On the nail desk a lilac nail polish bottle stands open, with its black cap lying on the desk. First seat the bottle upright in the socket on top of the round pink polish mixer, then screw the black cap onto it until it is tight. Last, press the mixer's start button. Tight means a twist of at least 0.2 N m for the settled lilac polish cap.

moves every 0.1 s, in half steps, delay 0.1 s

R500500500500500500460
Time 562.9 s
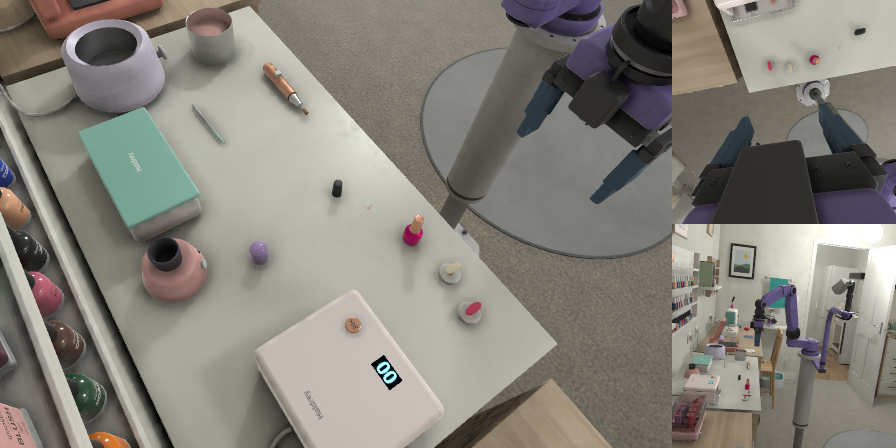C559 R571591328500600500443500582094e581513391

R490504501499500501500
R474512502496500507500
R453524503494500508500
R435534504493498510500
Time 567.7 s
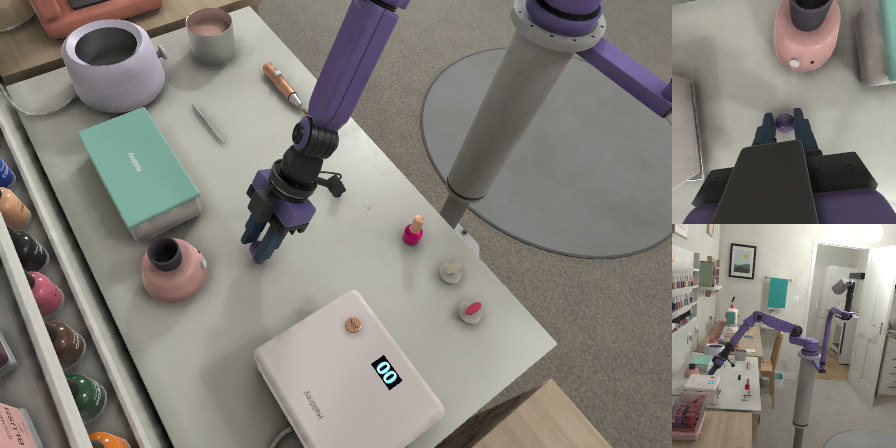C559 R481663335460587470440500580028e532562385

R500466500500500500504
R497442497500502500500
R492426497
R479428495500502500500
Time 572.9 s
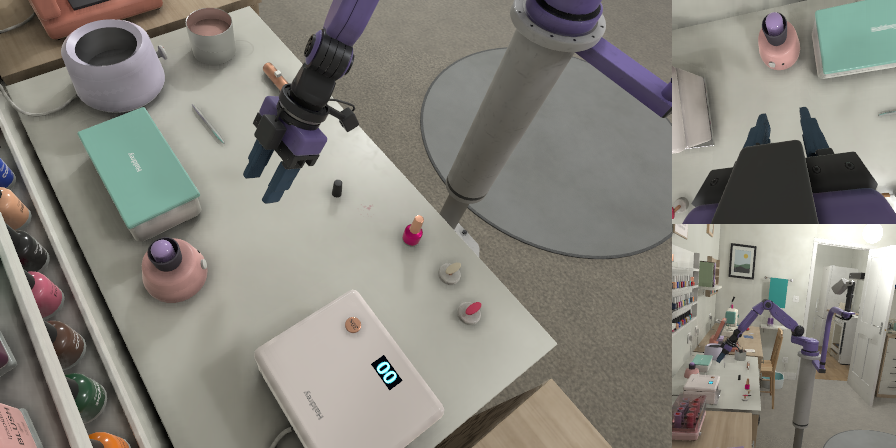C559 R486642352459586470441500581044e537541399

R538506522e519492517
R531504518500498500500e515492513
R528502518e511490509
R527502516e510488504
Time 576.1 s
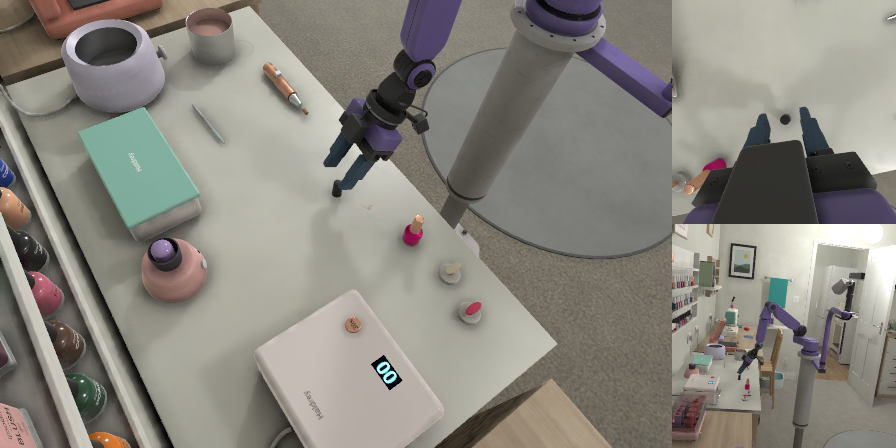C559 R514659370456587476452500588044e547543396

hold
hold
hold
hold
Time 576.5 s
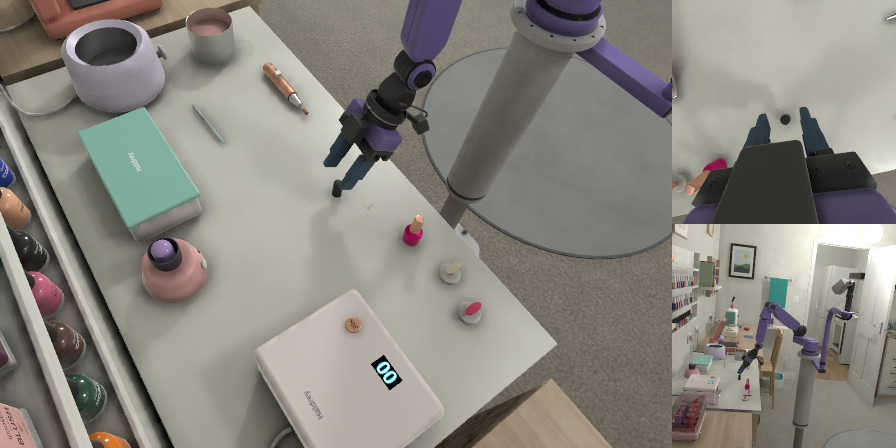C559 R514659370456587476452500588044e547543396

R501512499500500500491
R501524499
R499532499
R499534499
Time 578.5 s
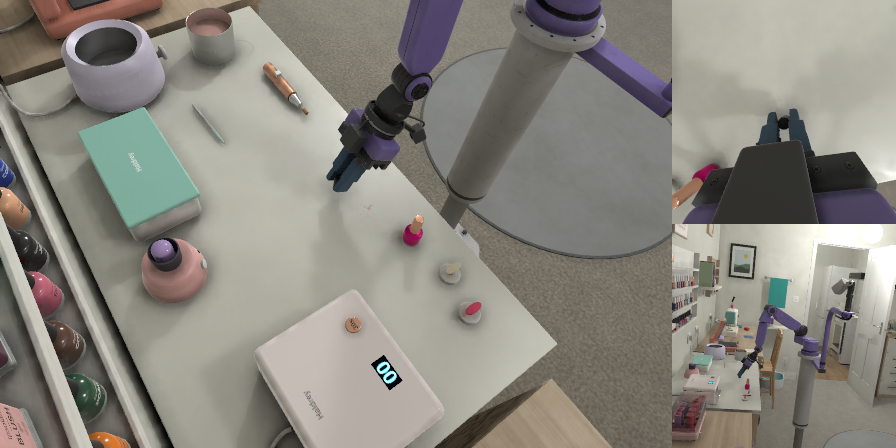C559 R514662370456587476452500588017e547549396

R480416488500502500500e505426517
R462416478500506500500e504436518
R444432465501510501500e496458504
R429452455501514501500e482480484
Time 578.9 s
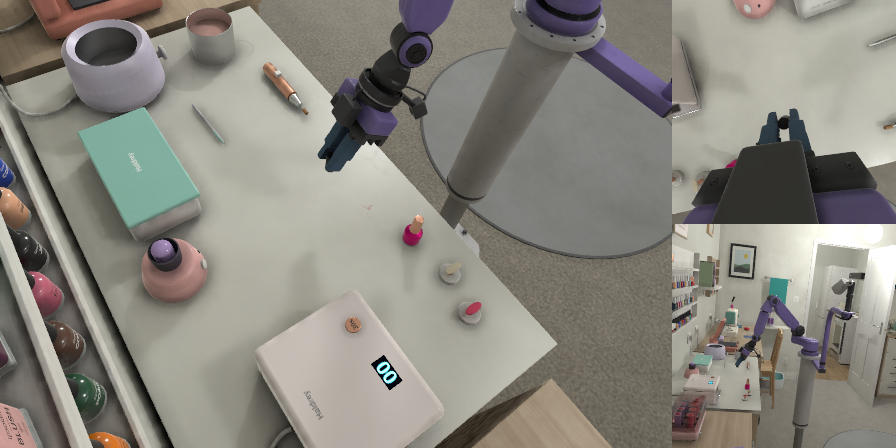C559 R508644366456587477455500589017e548533400

R421474449500514500500e471500467
R416490447500510500500e464514460
R416496447501506501500e464524460
R419498450500504503500e468526461
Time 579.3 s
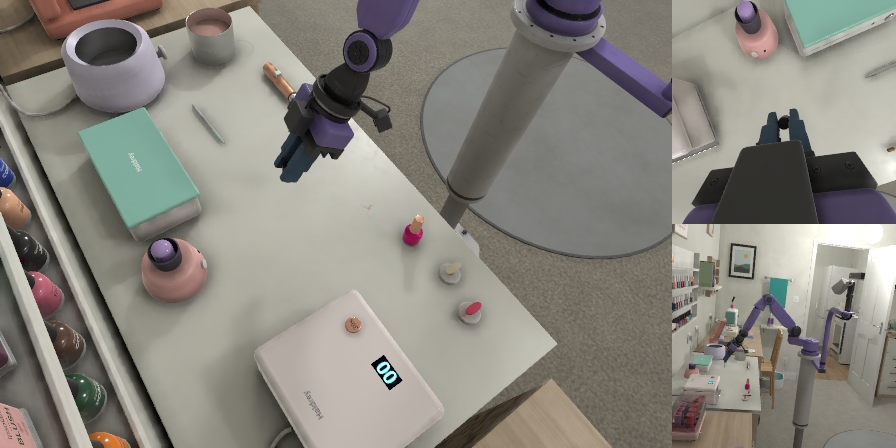C559 R491639355454587482463500593017e542532393

R425498453e470528465
R432498457500498500500e474530473
R433500459500494500500
R432500457501492501500
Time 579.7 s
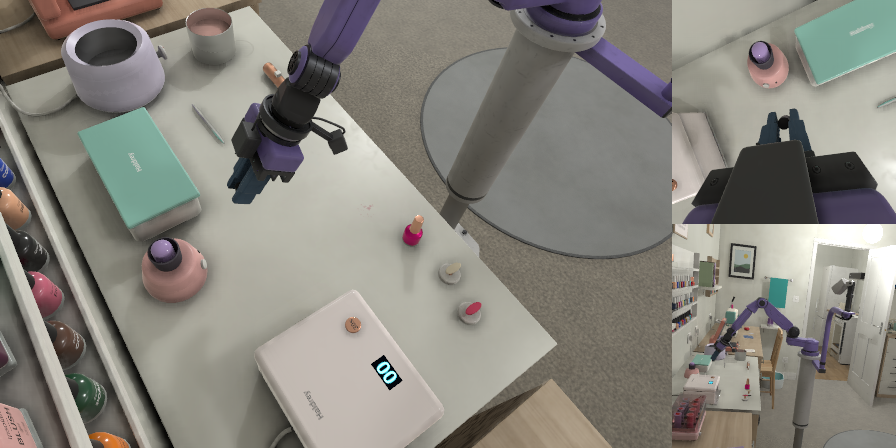C559 R475639345454587482463500593017e536538385

R430500456501490501500
R432500455500486500500
R430500456500484500500
R439500459500484500500
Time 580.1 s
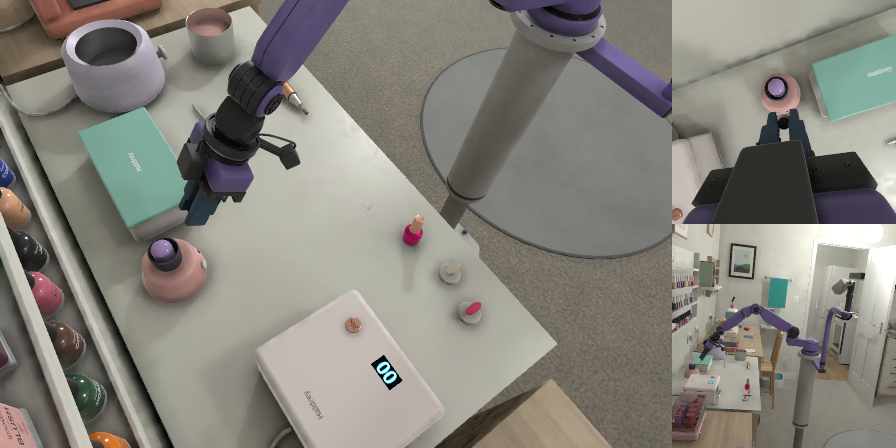C559 R459639334456587478455499589017e529550382

R447502465499486501500
R464506474499488501500
R479512484501492501500
R489510494501496501500
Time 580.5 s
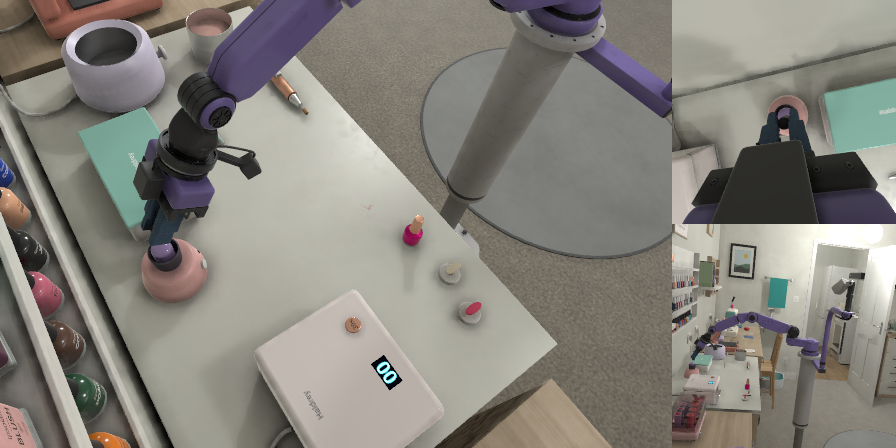C559 R449640327458587474446499584017e523564380

R494504497
R497502500
hold
hold
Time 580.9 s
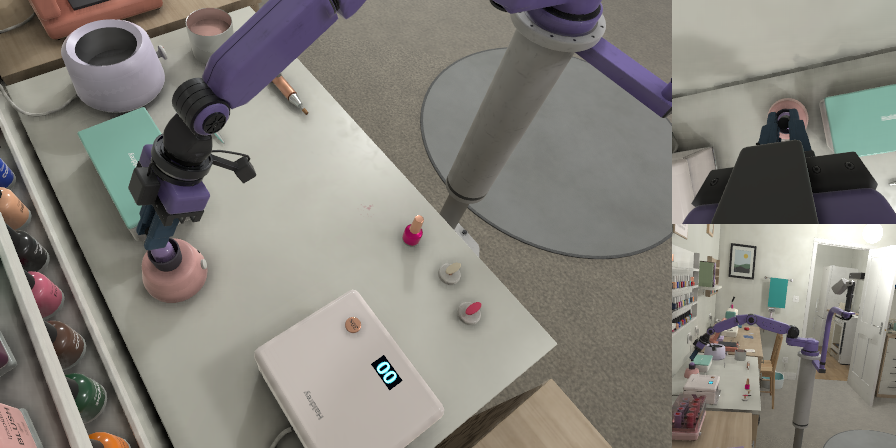C559 R448641327458587474445499584017e523567380

hold
hold
R500506500
R500512500
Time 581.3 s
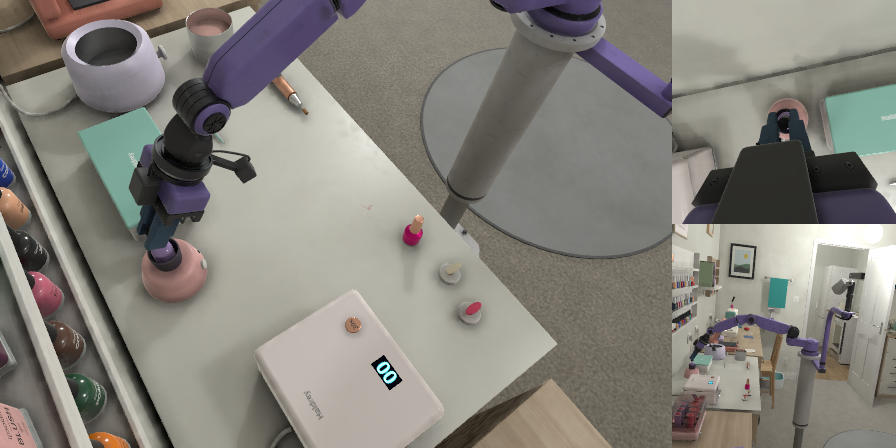C559 R448641327458587474445499584017e523567380

R500512500
R500510500
R500508500
hold
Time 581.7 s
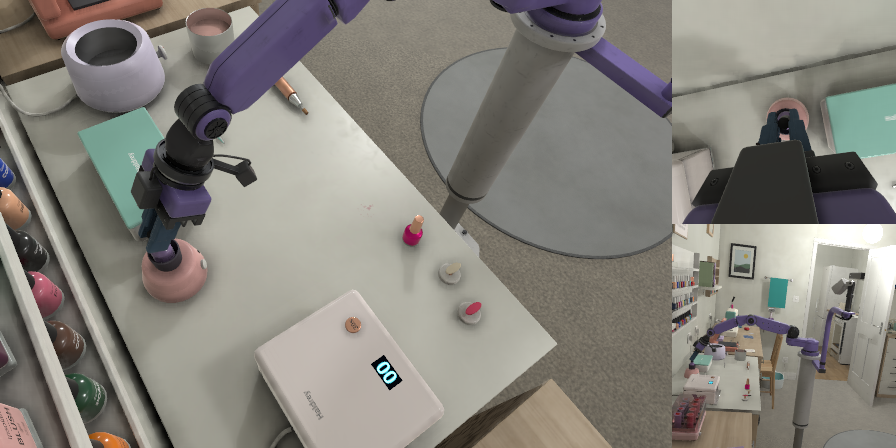C559 R448643327458587474445499584017e522569379

hold
R500504500500500500527
R500506500
R500514500
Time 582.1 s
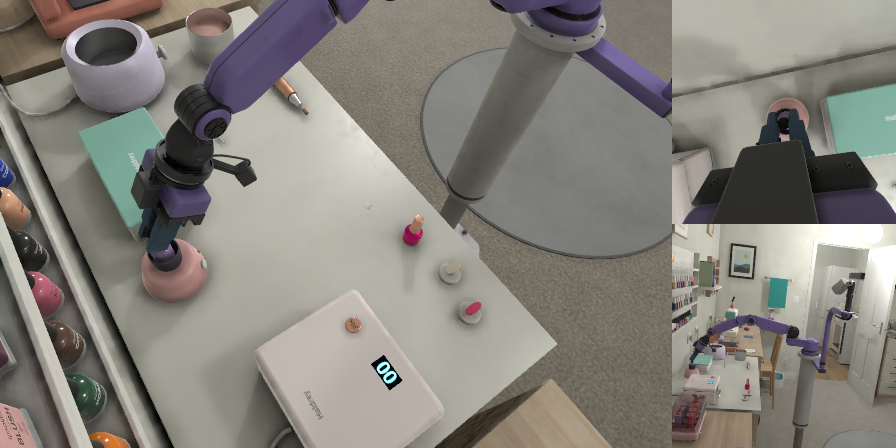C559 R448643327458587473445499584017e522569379

R499526499
R499532499
R497522500
R499512499
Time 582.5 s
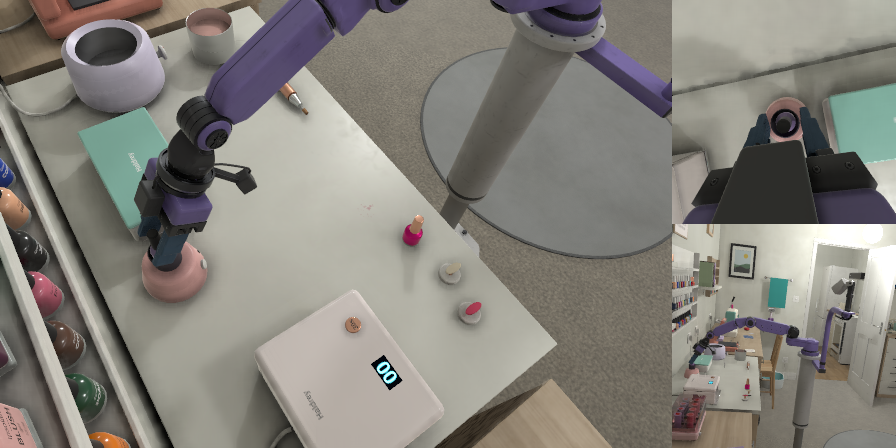C559 R448648327458587474445499584044e522572379

hold
R500500500
R500500503500500500477
hold
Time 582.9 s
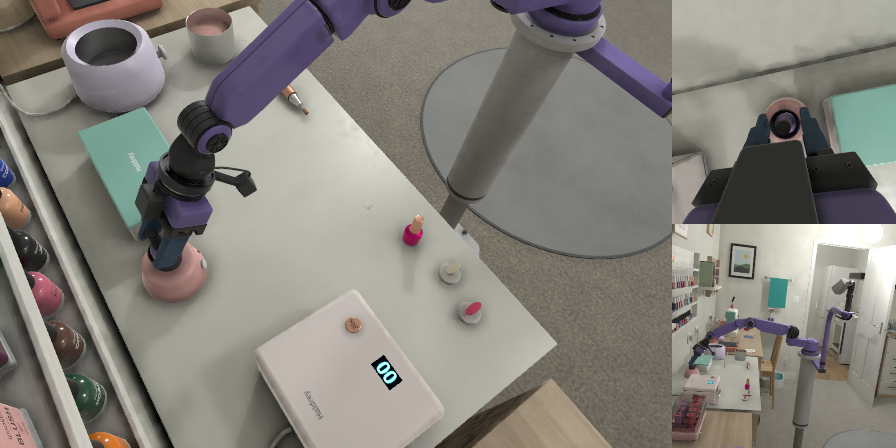C559 R448649327458587474445499584044e522574379

hold
hold
hold
hold
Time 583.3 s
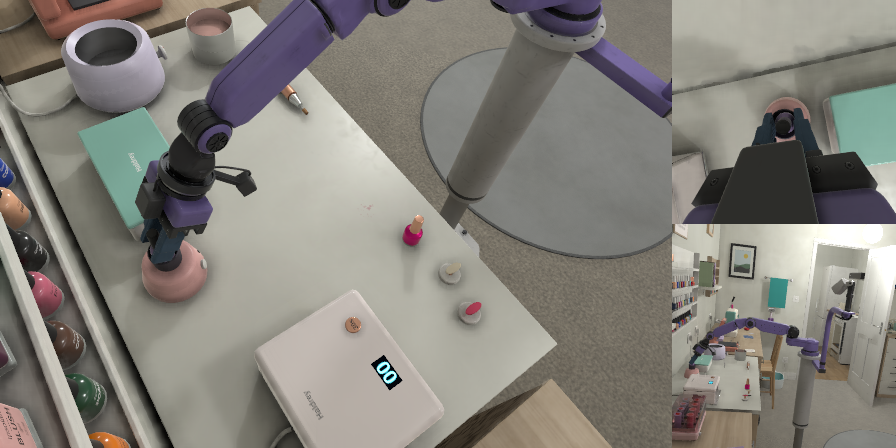C559 R448649327458587473445499584028e522573379

hold
R500500500500500500492
hold
hold
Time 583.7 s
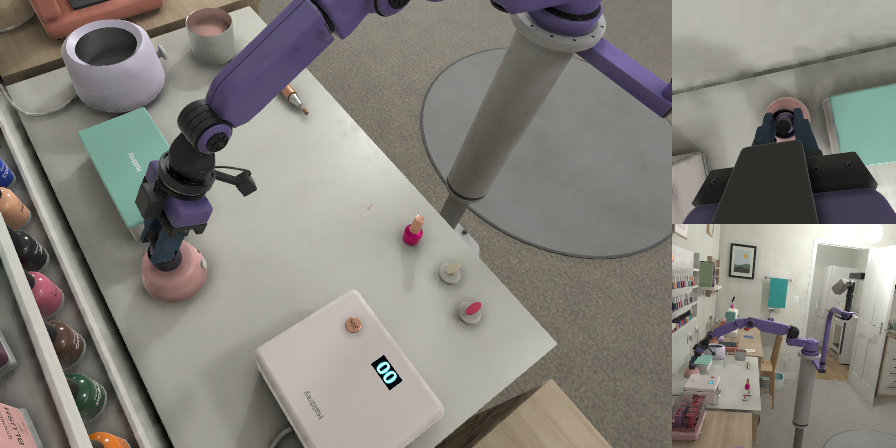C559 R448649327458587473445499584028e522573379

R500484500500502500500
R501464499500506500500
R507442502500506500500
R514432509500506500500
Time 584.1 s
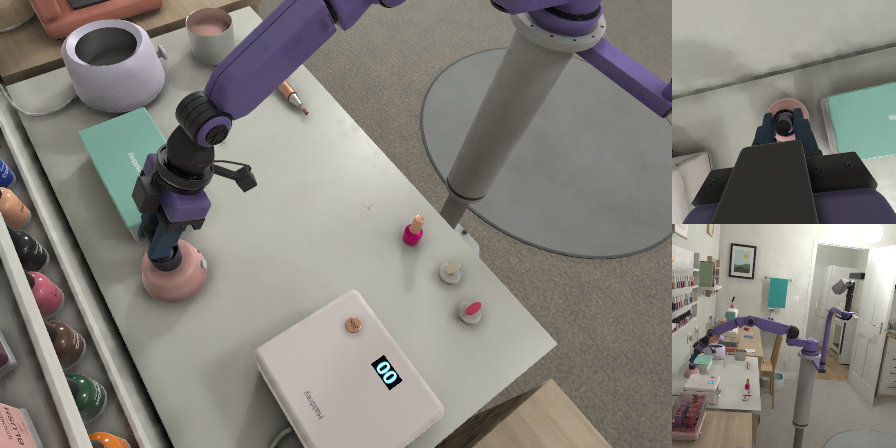C559 R448644327457587475447499585028e522570379

R535452525500506500500e516428526
R559482538500506500500e523432539
R571498548500506500500e529432539
R579508551500506497500
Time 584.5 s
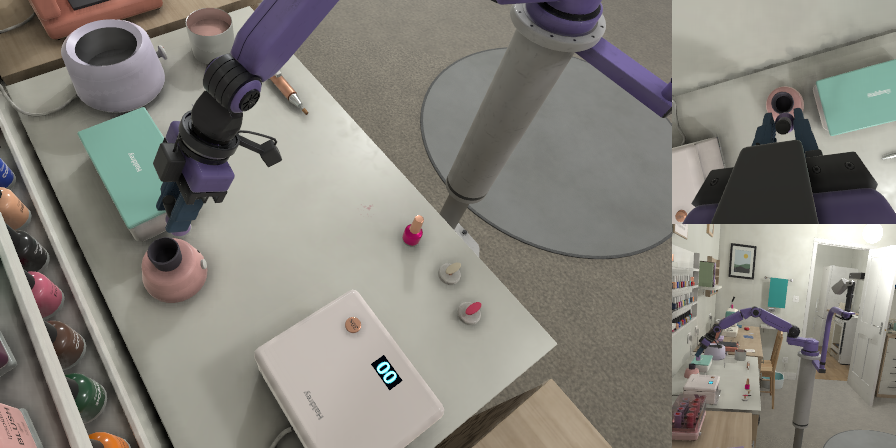C559 R458635333455586476451499587028e527555384

R571530548500506497500
R553562535501506499500
R533582521500506500500
R514584509500506500500
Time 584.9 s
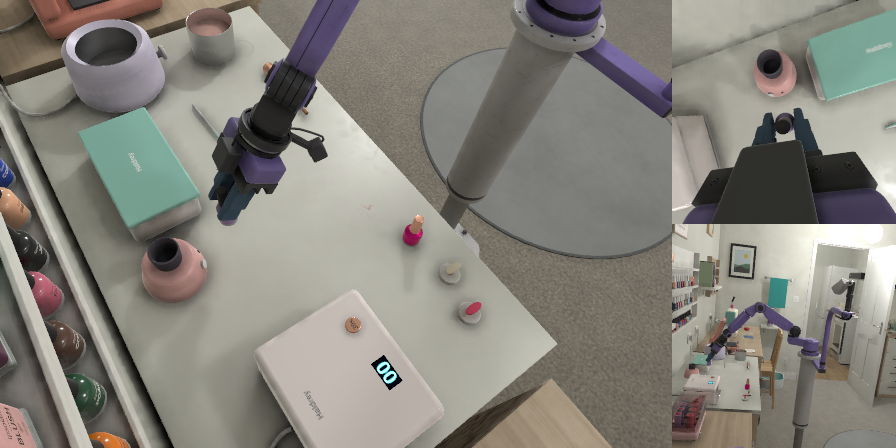C559 R471645342455587479455499589028e532547388

R501574504500506500500
R500560500500506500500
R500544500500506500500
R500530500
